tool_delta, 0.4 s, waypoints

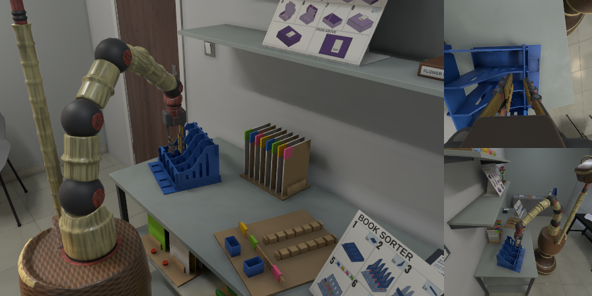R -207 753 1546, 0 100 1, -92 0 -39, 26. Base. Camera 917, 0 44 90, 100 1 0

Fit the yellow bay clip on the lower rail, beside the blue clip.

R653477509500501500500 B500500500
